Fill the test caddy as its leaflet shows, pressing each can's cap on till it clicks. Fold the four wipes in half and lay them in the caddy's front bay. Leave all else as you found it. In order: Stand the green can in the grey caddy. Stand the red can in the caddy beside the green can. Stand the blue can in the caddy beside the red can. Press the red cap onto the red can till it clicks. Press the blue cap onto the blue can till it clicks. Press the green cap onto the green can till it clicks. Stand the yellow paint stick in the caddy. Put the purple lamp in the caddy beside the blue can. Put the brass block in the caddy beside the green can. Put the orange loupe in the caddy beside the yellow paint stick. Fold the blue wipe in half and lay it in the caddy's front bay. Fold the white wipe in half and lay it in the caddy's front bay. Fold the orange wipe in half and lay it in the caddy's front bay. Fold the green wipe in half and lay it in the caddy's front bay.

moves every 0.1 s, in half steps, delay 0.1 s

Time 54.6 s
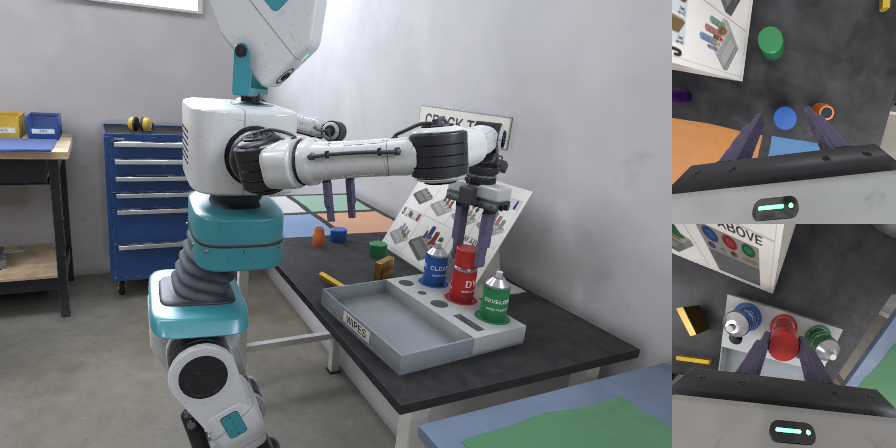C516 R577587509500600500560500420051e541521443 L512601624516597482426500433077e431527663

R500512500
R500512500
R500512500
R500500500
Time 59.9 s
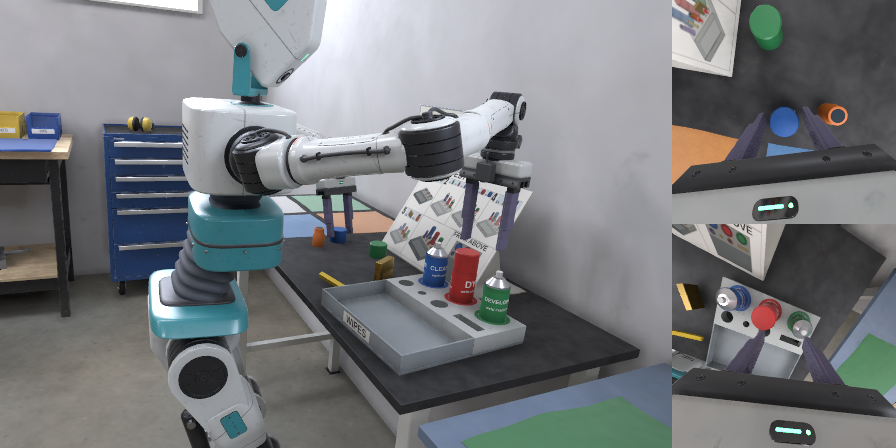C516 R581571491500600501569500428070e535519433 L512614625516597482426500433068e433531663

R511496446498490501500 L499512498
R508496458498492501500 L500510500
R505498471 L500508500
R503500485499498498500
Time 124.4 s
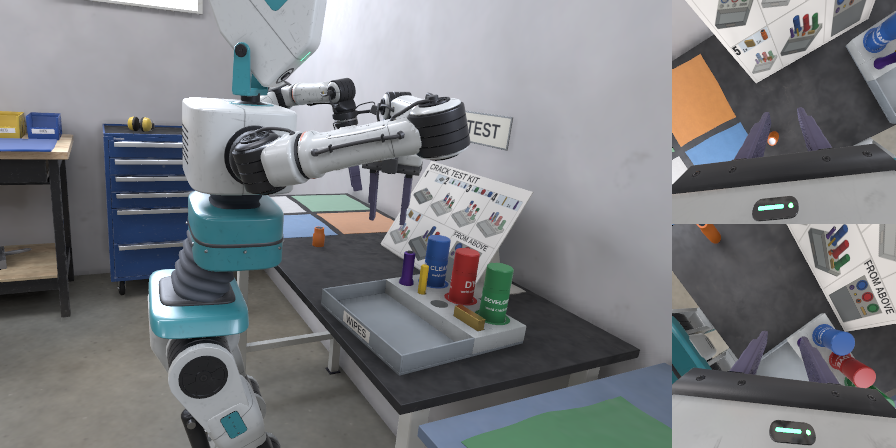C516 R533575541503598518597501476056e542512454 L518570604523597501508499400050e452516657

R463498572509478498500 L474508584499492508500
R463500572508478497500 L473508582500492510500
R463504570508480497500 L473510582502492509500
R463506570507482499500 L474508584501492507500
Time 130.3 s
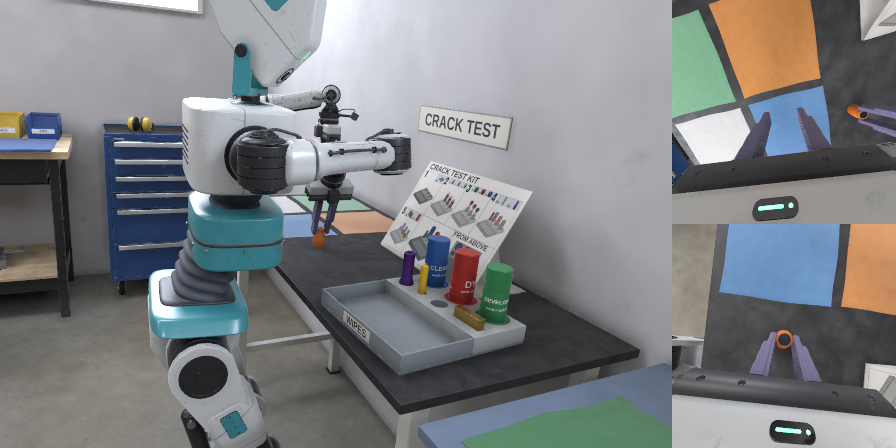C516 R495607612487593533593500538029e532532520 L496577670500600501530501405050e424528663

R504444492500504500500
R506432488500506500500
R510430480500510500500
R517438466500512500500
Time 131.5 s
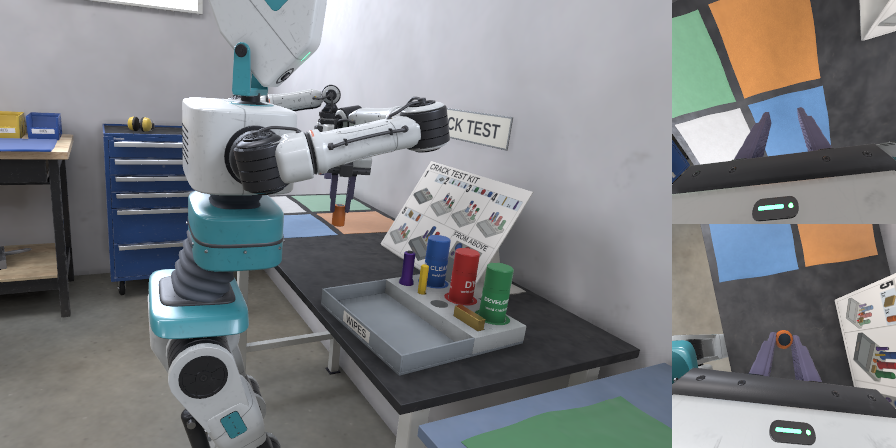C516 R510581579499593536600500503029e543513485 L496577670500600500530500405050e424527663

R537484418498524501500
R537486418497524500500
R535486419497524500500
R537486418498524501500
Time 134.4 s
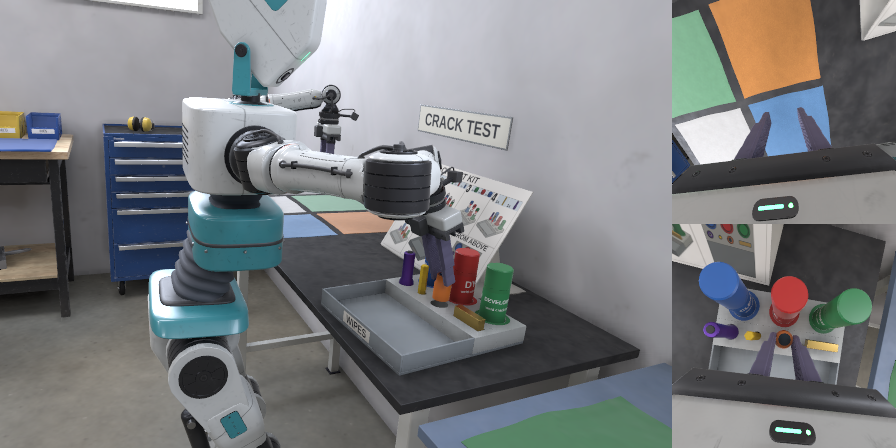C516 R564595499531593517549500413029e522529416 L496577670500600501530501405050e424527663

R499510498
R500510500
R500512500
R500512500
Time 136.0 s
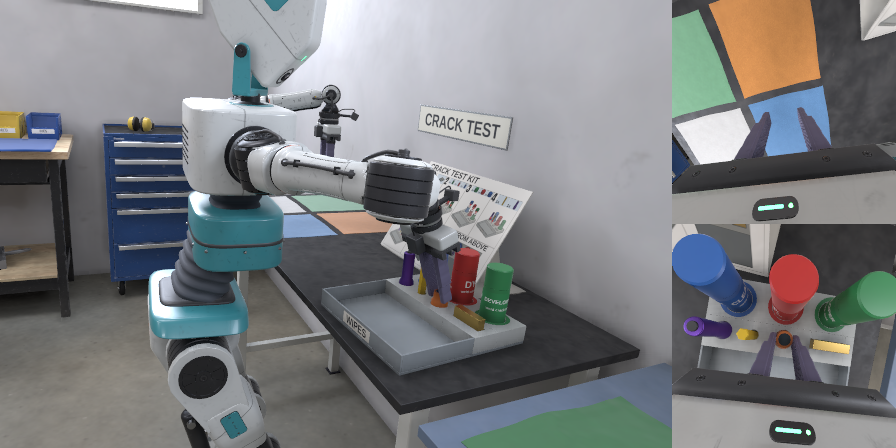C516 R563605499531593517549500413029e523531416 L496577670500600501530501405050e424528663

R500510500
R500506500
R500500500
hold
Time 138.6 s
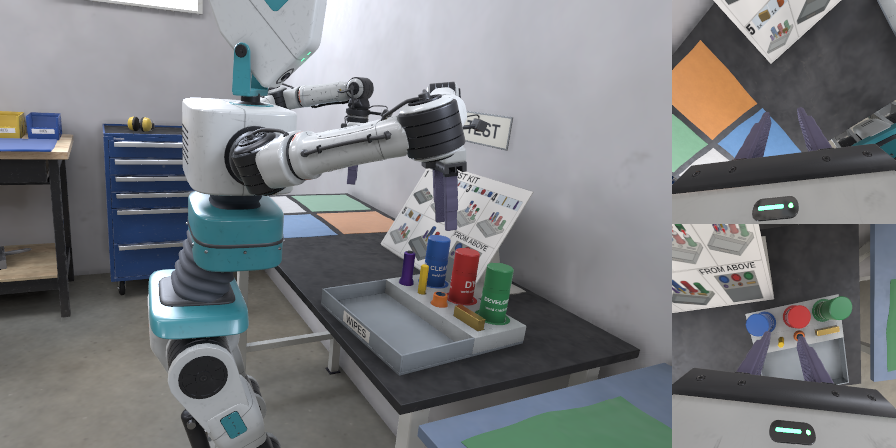C516 R566568518515599503509501400050e538510444 L518569616500600500486500401050e456517656

R527494583502526506500 L523492436500514500500
R526494581502528506500 L525492435500514500500
R524494583501528507500 L526490436499514498500e546484469
R526494584501526507500 L526490436499516498500e544482465
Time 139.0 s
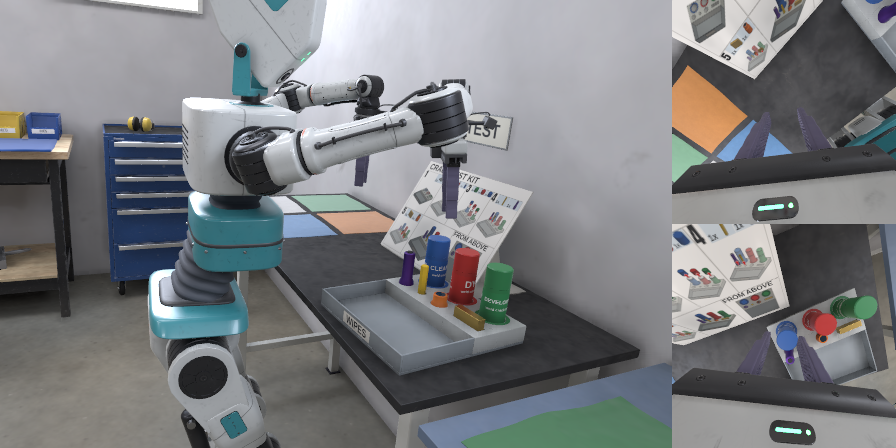C516 R571566536509600500488501401050e542508465 L524567602500600500476500403050e468514649

R526494584502526506500 L525490437500516500500e544484463
R526492581502526506500 L525492437500514500500e544490463
R524494573502524506500 L524492443499512498500e538490465
R522496564502522506500 L520494451499512498500
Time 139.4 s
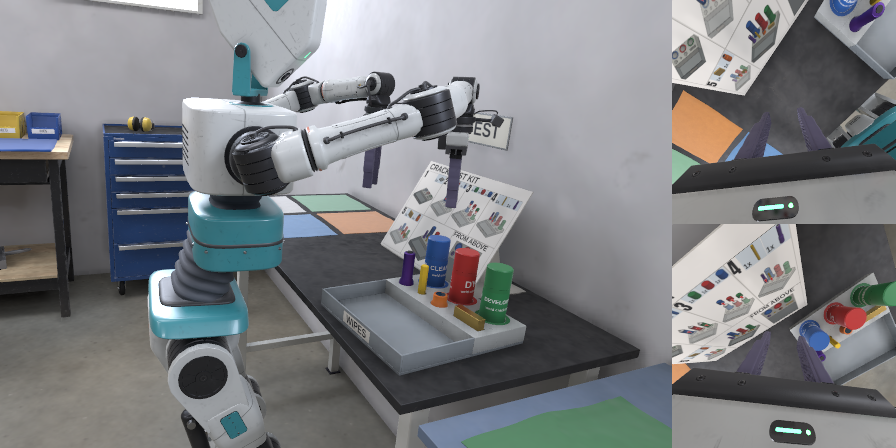C516 R576565554502600500469500405050e541509488 L529565588500600500465500406050e478511641

R517496548502516503500 L514494463500510500500
R512498534503510500500 L510496474500506500500
R507498515502506499500 L504498486
hold
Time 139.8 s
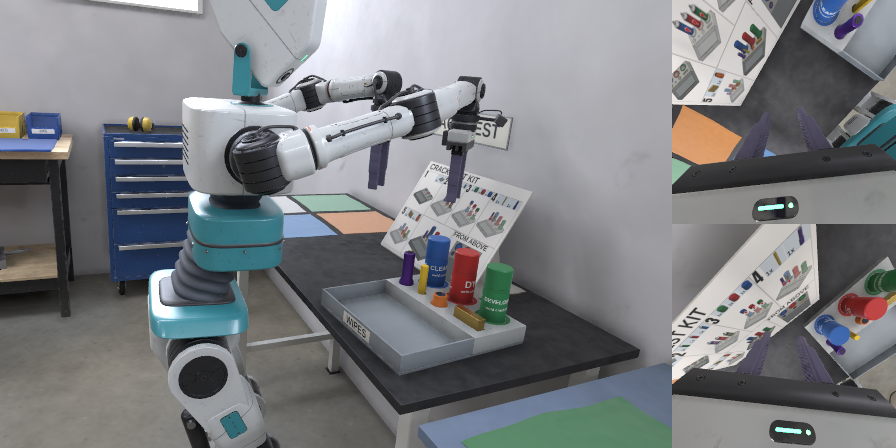C516 R578565562500600501460500408050e539510499 L532564582500600501461501408050e482510636

hold
R503500500
hold
hold
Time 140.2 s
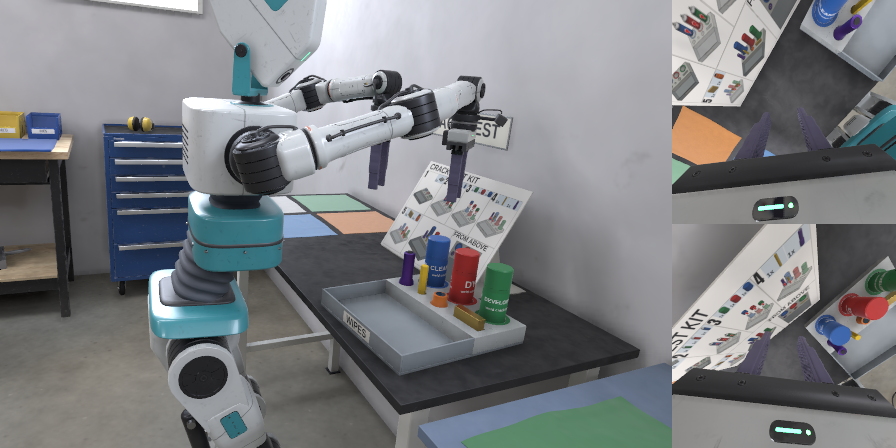C516 R579564562500600501460501408050e539510499 L532564582500600500461500408050e482510637

B499500500
B492500500
B480500500
B466500500
B454500500
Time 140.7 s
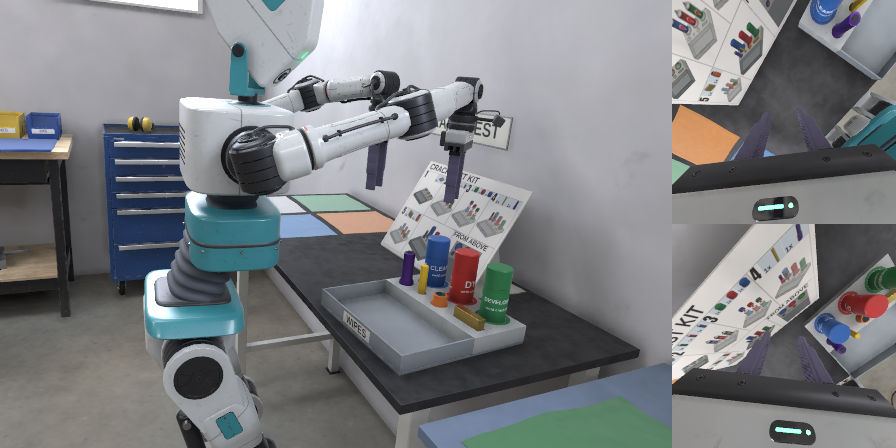C516 R574565560500600501460500408050e531510497 L527565580500600500461500408050e474510634

B446500500
R497498500 B442500500
B442500501
B445500501
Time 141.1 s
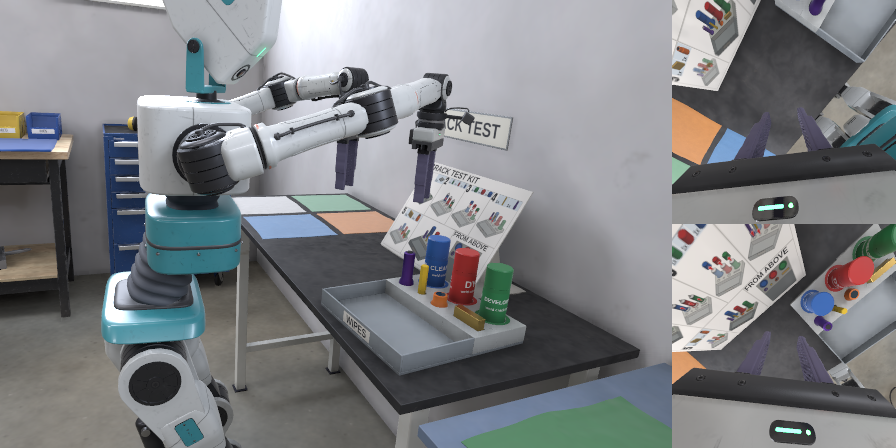C516 R551564552500600501460501408050e508510488 L503564572500600500461500408050e450510625

B452500500
B462500500
B475500500
L504502502498500501500 B489500500
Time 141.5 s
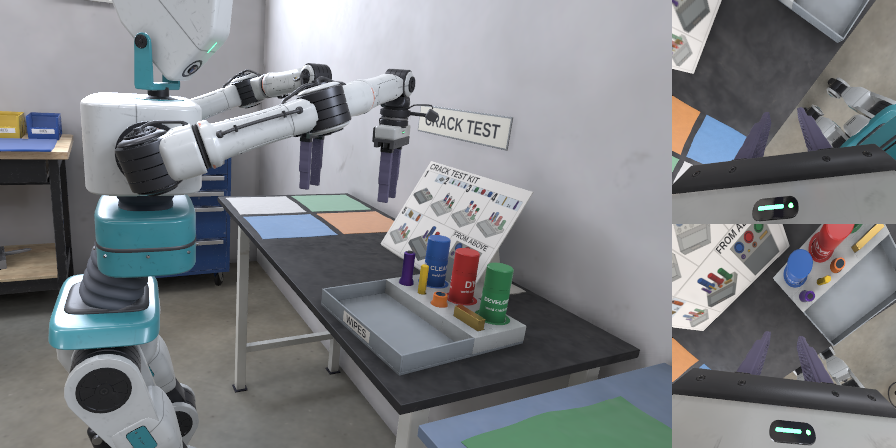C516 R532564545501600501460501408050e491510482 L484564565500600501461501408050e434510619

B500500504
R504504502498500501500 B506500513
B511500524
B514500535
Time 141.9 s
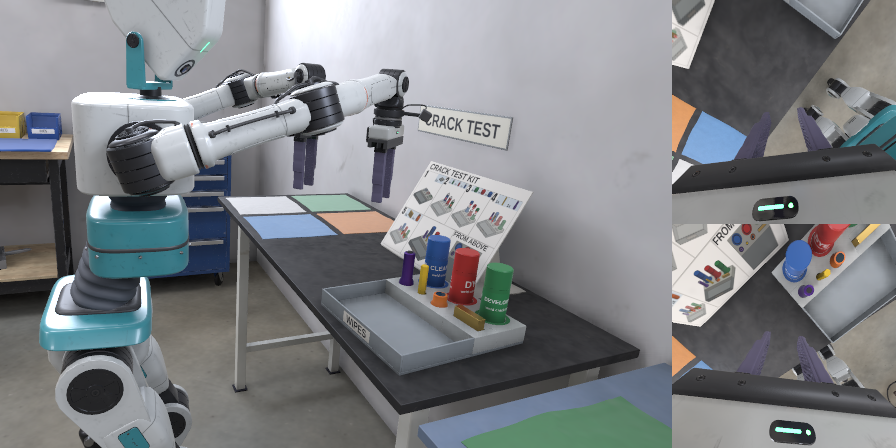C516 R531565549500600500463500407050e494510487 L484564568500600500463500407050e431510621

R500500503 B518501545
B521501554
L500502503 B524502562
R500500503 B527502568
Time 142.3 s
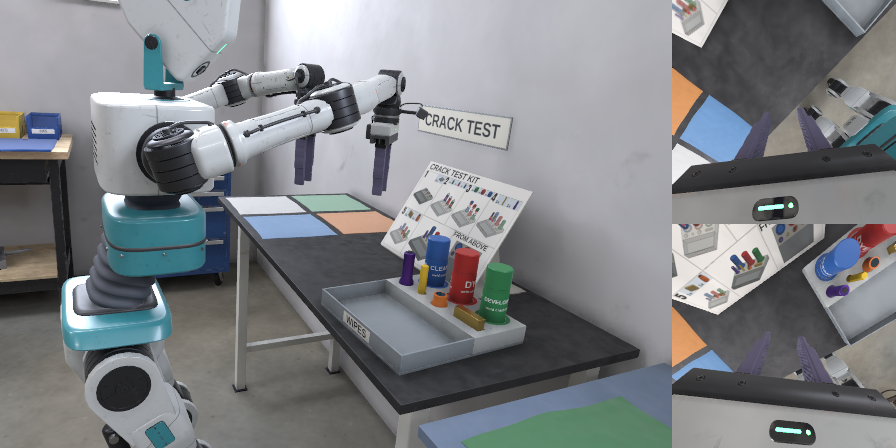C516 R531564573500600500477500403050e504510508 L481564584500600500477500403050e421510631

L498500501 B529502572
L498500501 B530502575
B530502577
B531502577
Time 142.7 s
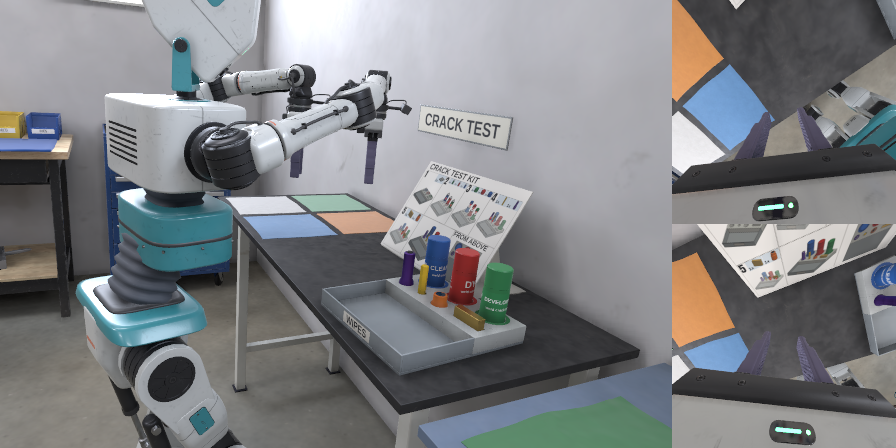C516 R525564609500600500499500400050e512510541 L473565609500600500500500400050e403510641

B530502575
B529502572
B527502567
B524502561
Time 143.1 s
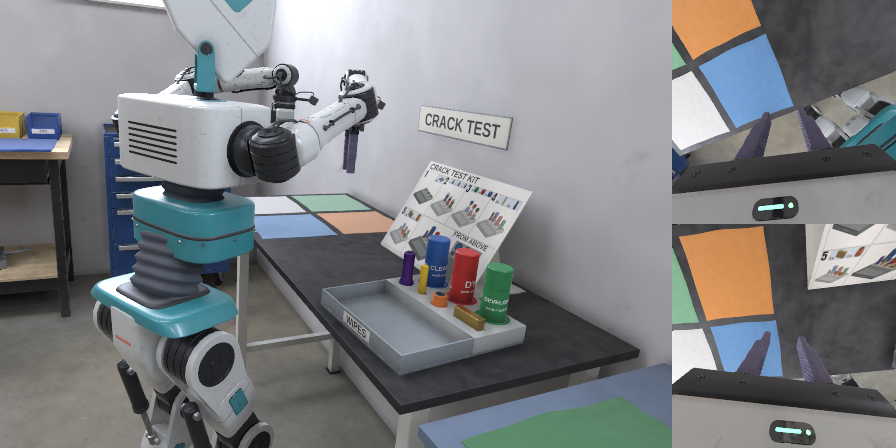C516 R510565643500600500522500402050e513510573 L460565631500600500523500403050e385510646

B521501553
B518500544
B514500534
R503500498 L502500499 B509501524
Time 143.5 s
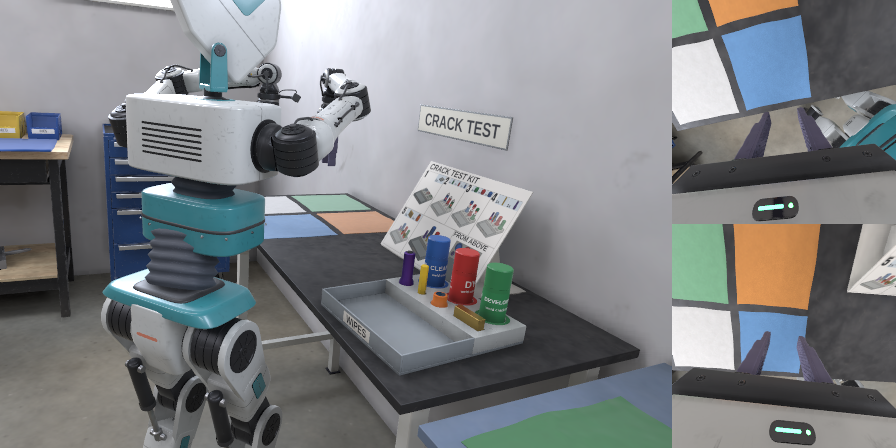C516 R495565664500600500537500407050e510510593 L448565645500600500537500407050e373510648

B505500514
L503498498
R503498498
L502500499
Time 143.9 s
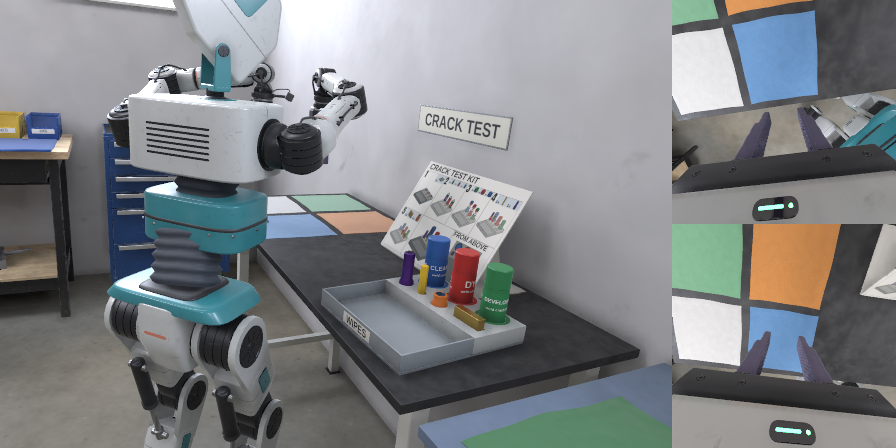C516 R492565668500600500540500408050e510510596 L445564647500600500541500409050e371510647

hold
hold
hold
hold
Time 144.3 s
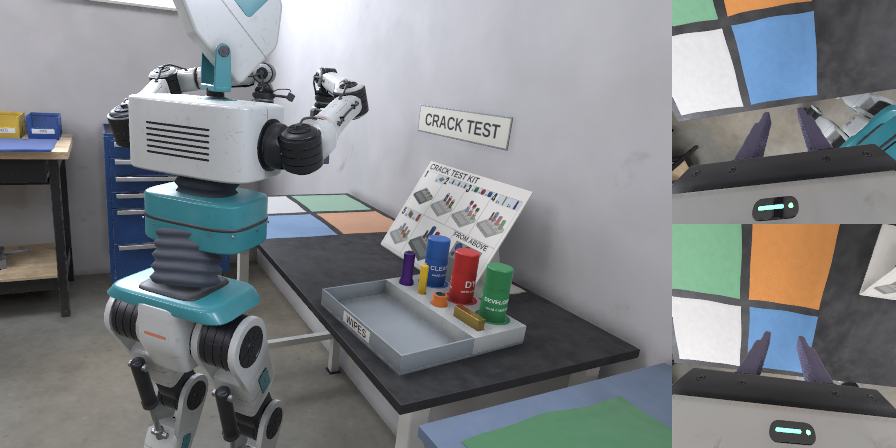C516 R492564668500600500540500408050e510510596 L445565647500600500540500409050e371510647

R500514500 L500514500
R500532500 L500530500
R501548502 L501548502
R500560503 L501558502
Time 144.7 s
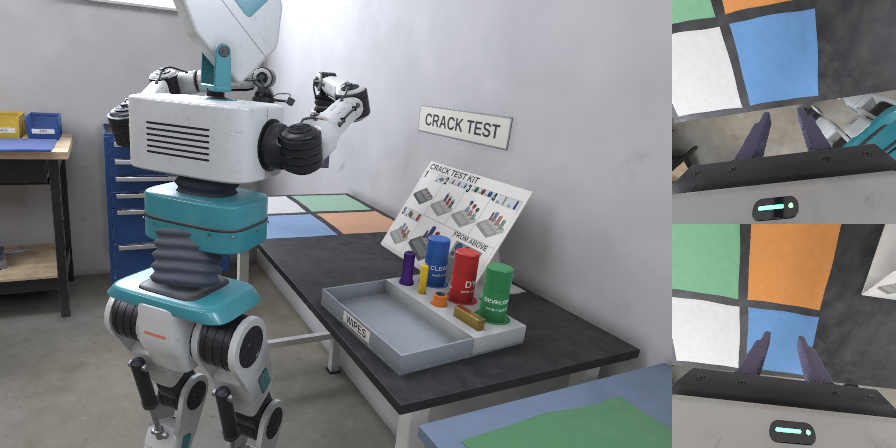C516 R492570668500600500540500408050e512513596 L445571647500600500540500409050e371513648

R498568501 L498568501
R500572500 L498572501
R500574500 L500574500
R500574500500498500500 L500574500
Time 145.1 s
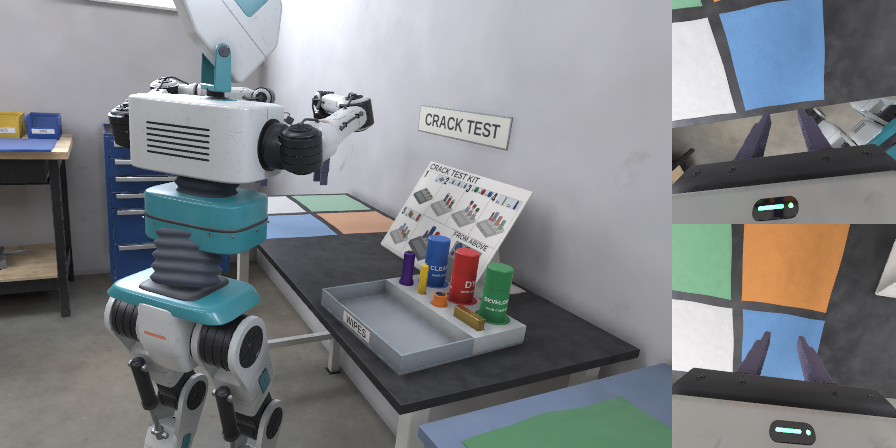C516 R492586668500600500540500408050e515520596 L445586647500600500540500409050e370520650

R501574502 L501574502
R500576503 L500574503
R498576501 L500574500
R500572500 L500572500
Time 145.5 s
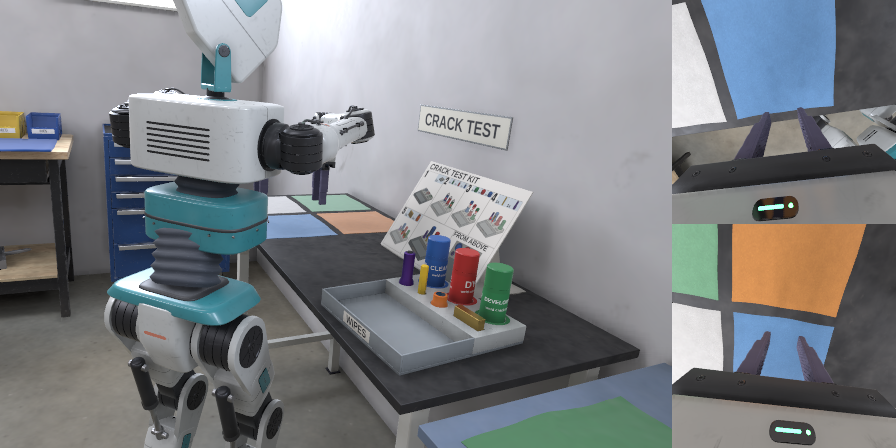C516 R492603668500600500541500409050e516528597 L445603647500600500540500409050e371529651

R500564500 L500566500e501524502
R500556500 L500556500
R498544501 L500542500
R500530500 L500530500
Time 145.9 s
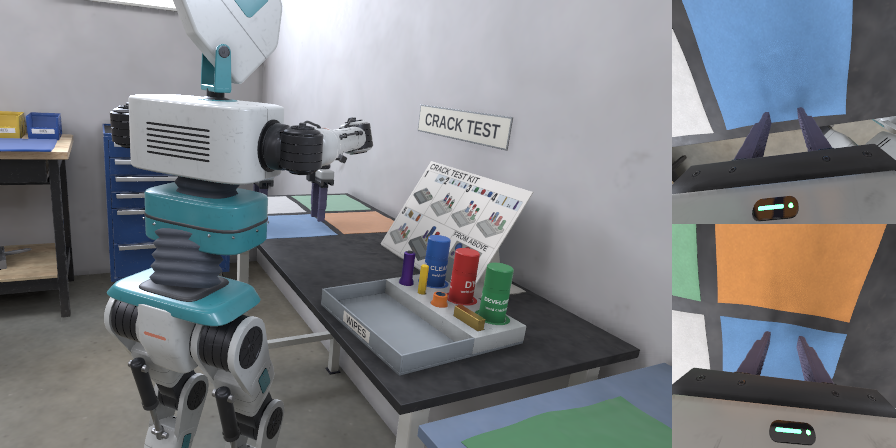C516 R492616668500600500541500409050e515535598 L445616647500600500540500409050e372534652

R500514500 L500516500
hold
hold
R500500500
R501502502 L500500500
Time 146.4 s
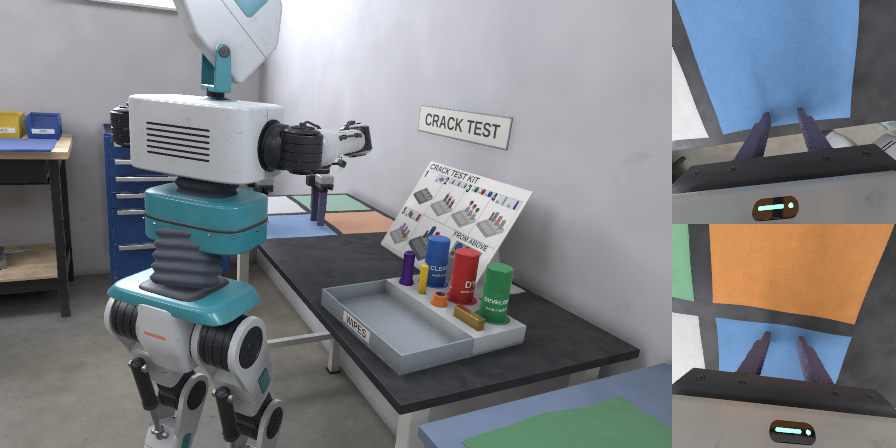C516 R492617668500600500541500409050e515536598 L445618647500600500540500409050e372535652

L500502500
R500504500 L500504500
R499504498 L500504500
hold
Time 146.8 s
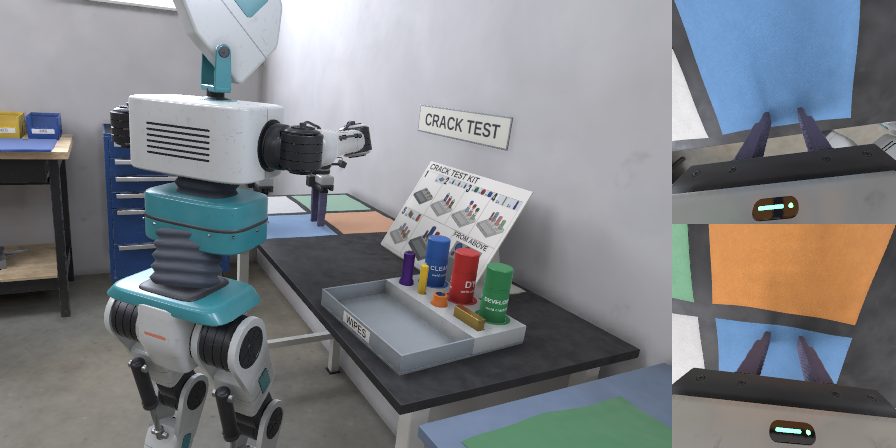C516 R492618668500600500541500409050e515536598 L445618647500600500540500409050e372535652

R500504500 L500504500
R500506500
R500508500500500500493 L500504500500500500493
L500506500
hold
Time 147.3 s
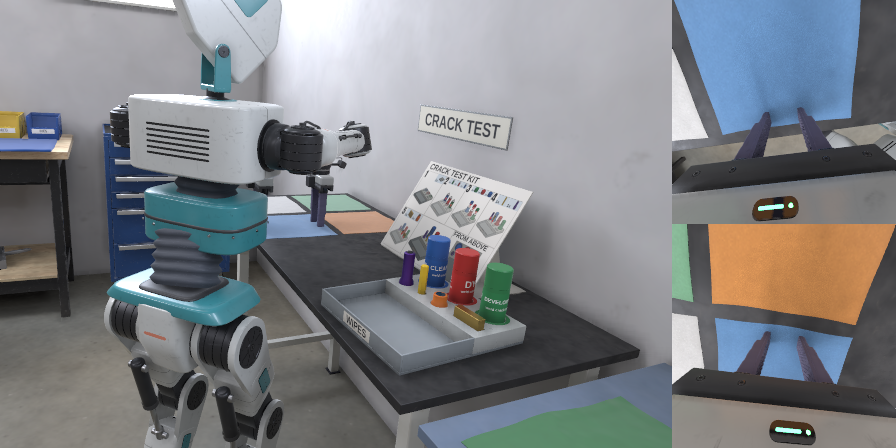C516 R492618668500600500541500409043e515536598 L445618647500600500540500409050e372535652

L500506500500500500504
hold
hold
R500506500498500501494 L500506500500500500493
hold
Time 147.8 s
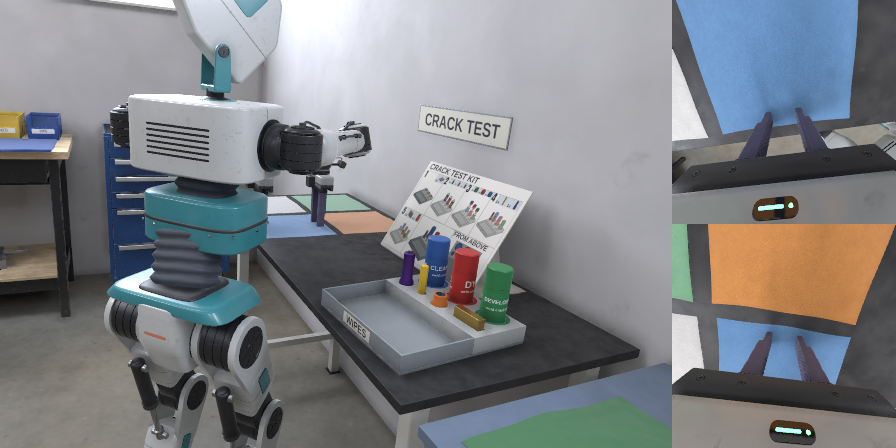C516 R492618668500600500541500409038e515537598 L445618647500600500540500409044e372535652

R500508500500500500500
L500504500500500500504
hold
L498506501
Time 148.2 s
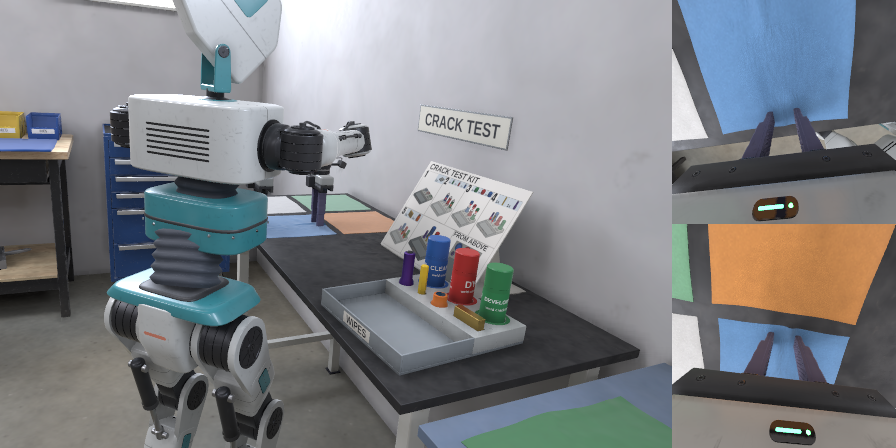C516 R492618668500600500541500409038e515537598 L445618647500600500540500409038e372535652

R500508500500500500493 L498506501500500500494
hold
hold
L498506501498500501504
hold
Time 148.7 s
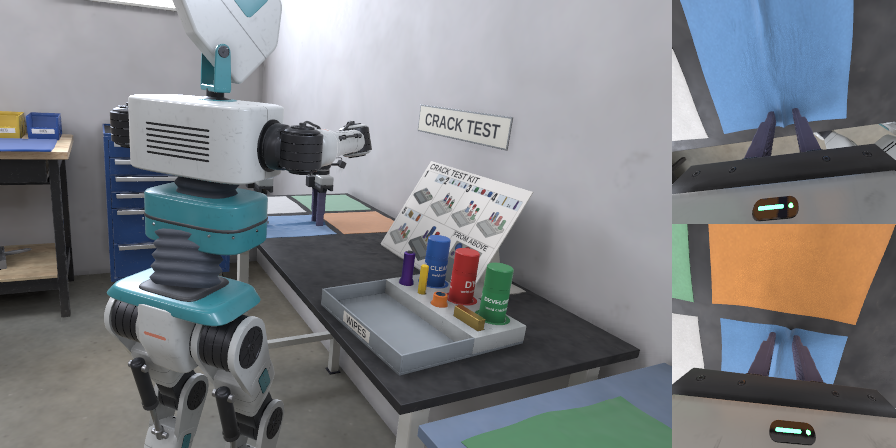C516 R492618668500600501541500409031e515536598 L445618647500600500540500409031e372535652

hold
R500508500498500501493 L498508501500500500493
hold
L498506501
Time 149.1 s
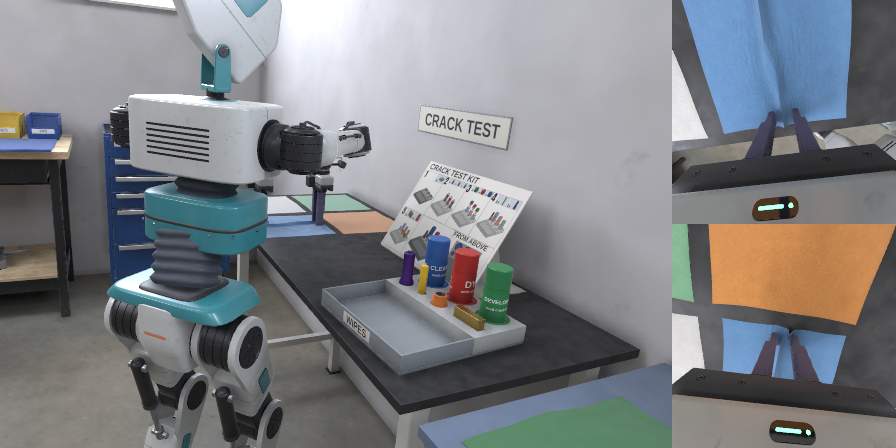C516 R492618668500600500541500409025e515537598 L445618647500600500540500408032e372535652

hold
hold
hold
R502506499500500500493 L500508500500500500493
hold
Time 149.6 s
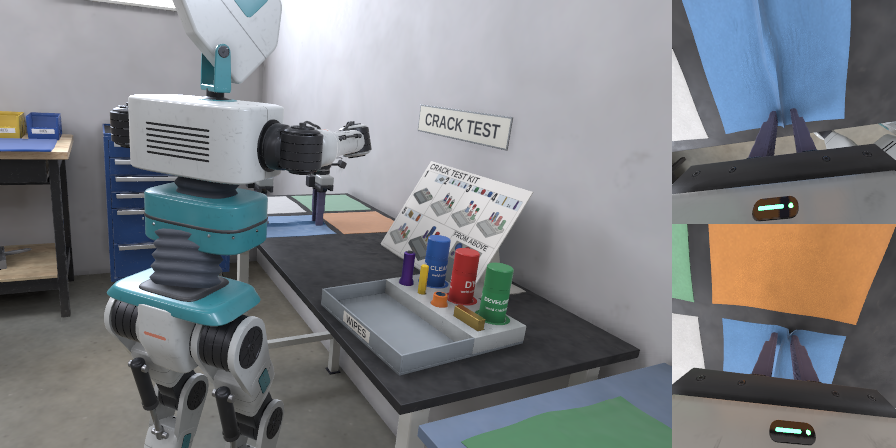C516 R492618668500600500540500409025e515536598 L445618647500600500540500408018e372535652

L499506498
R500508500497500500504
R502508499
R502506499
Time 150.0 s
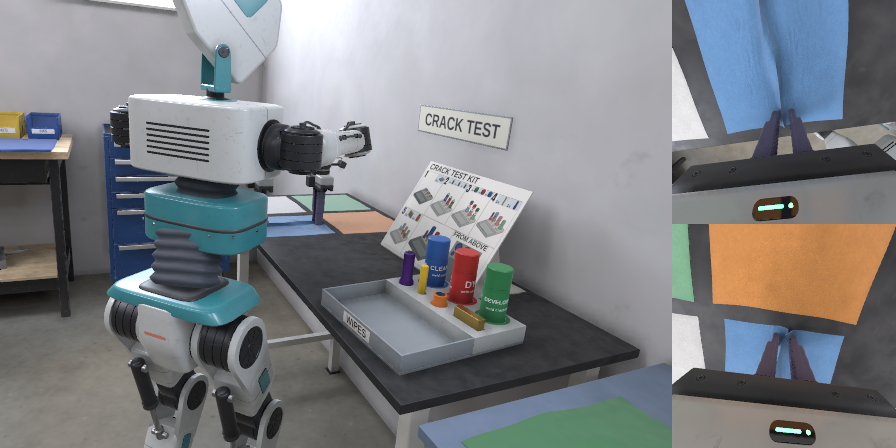C516 R492618668500600500540500409018e515537598 L445618647500600500540500408018e372535652

R502506499500500500494 L500506500498500501494
hold
hold
R502508499
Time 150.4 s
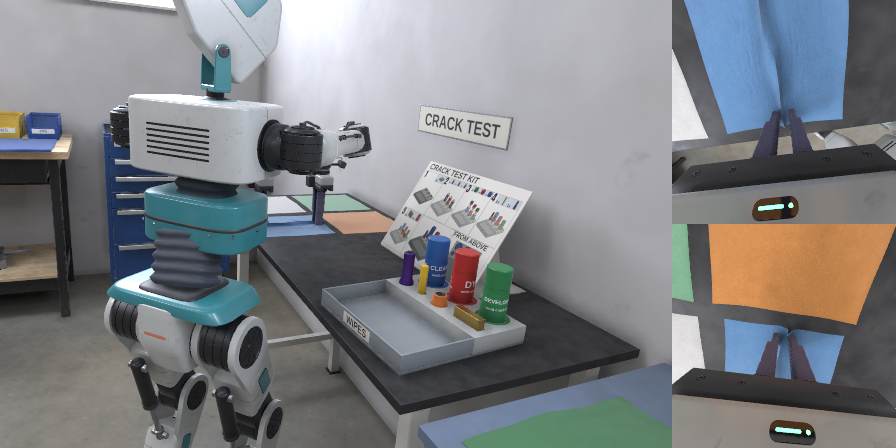C516 R492618668500600500540500409014e515537598 L445618647500600500540500408013e372535652

hold
hold
R502508499500500500495 L499508498500498500495
hold
R502506499497500500495 L499506498500500500495
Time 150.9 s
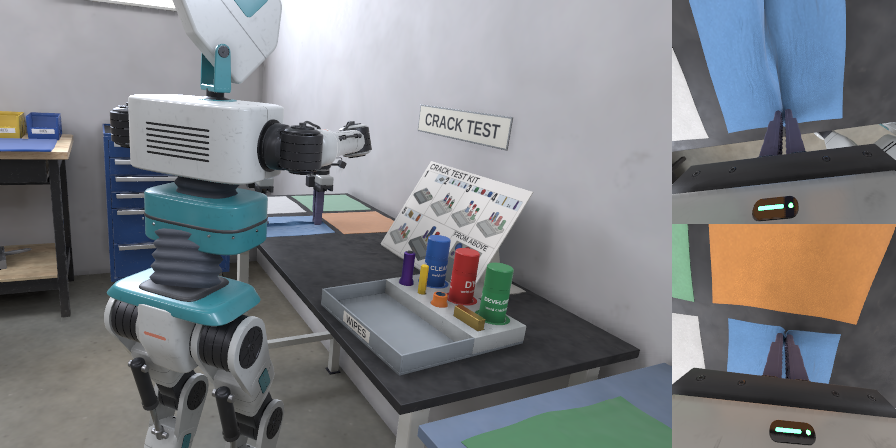C516 R492618668500600501540501409006e516536598 L445618647500600500541500409006e372535652

hold
R502508499
hold
hold
R502508499500498500500 L499508498
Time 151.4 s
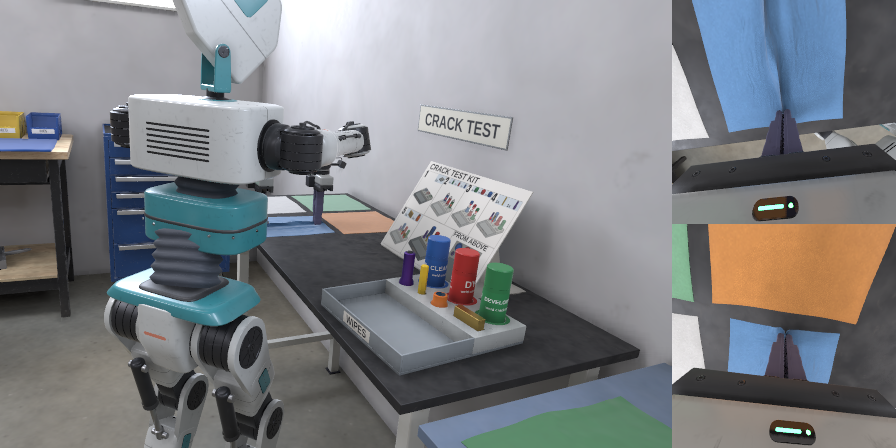C516 R492618668500600500540500408003e515537598 L445618648500600501541501409002e372535652

hold
hold
R502496499 L499494498497500500500
R502482499 L499480498
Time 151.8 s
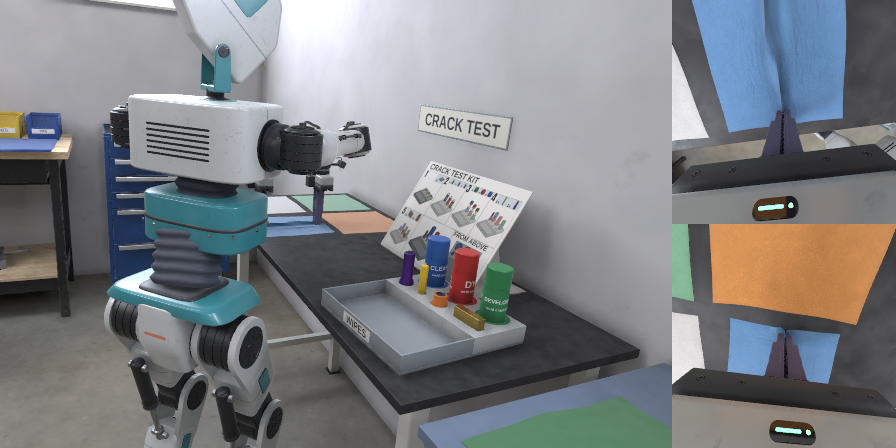C516 R492618668500600500541500409003e515536598 L445618647500600500541500409002e371535652

R503462500 L499462498
R502448499 L499450498
R500442500 L499444498
R500440500 L500440500
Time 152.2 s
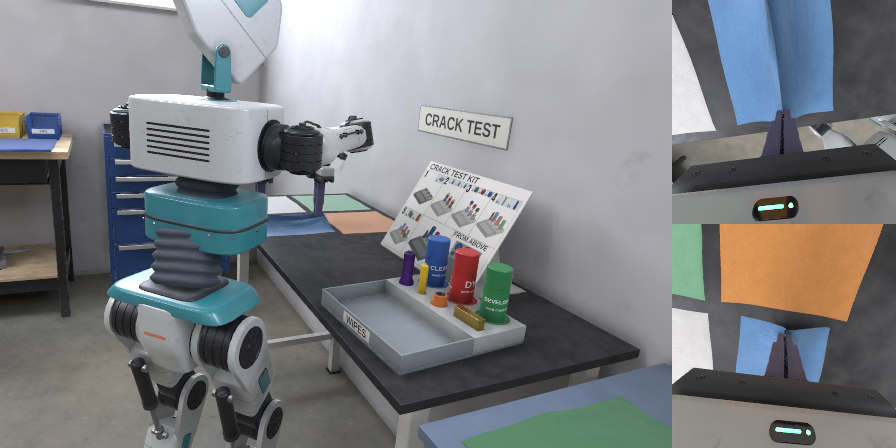C516 R492608668500600500541500409002e516531597 L445607647501600500541499409002e370530651

R501438502 L500438500
R503438500 L500438500498500501500
R502438499 L500438500
R502440499499502498500 L502440499
